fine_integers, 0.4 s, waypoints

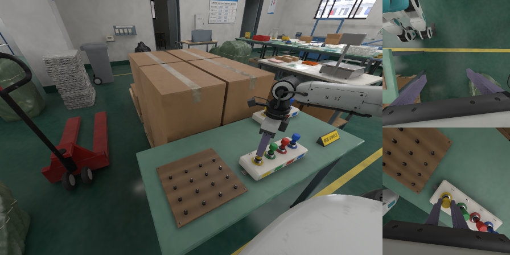R 328 -525 100, 0 0 -100, 32 -95 0, 28. L 417 342 281, 0 0 -100, 0 100 0, 128. Base. Camera 142 -50 526, 66 -46 -59, -58 -82 0
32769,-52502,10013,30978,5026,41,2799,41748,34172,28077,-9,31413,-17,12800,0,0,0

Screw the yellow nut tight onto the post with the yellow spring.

32623,-52537,10010,30172,-8846,99,1593,41720,34185,28052,-9,31412,-14,12800,-2,-1,2
